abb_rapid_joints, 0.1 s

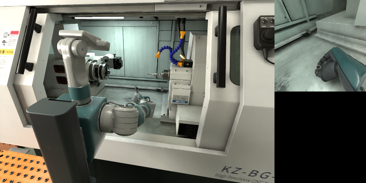R joints 67 11 -80 37 14 -47 136, 841 -124 786, 64 30 -71, 44 -90 2, 5, tips 15 31 124, 16 59 125, 7 44 63, -10 42 56, -22 42 51. Torso joints 629. Camera -407 -310 1480, 89 18 -42, 19 -98 0
MoveAbsJ [67.2,10.9,-79.8,36.7,14.5,-46.8,135.7], vmax, fine, tool0;
g_MoveTo 5.2;
Set_thumb [15.5,31.5,124.0];
Set_index [16.1,58.9,125.2];
Set_middle [6.6,44.4,63.0];
Set_ring [-10.1,42.0,56.2];
Set_little [-21.9,41.6,50.7];
Set_torso [629.0];

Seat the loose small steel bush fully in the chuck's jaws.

MoveAbsJ [67.7,9.5,-79.3,37.6,14.0,-49.3,135.8], vmax, fine, tool0;
g_MoveTo 0.0;
Set_thumb [17.0,42.6,120.9];
Set_index [17.7,49.4,122.0];
Set_middle [6.5,44.9,62.8];
Set_ring [-10.1,42.9,55.9];
Set_little [-21.3,41.1,50.9];
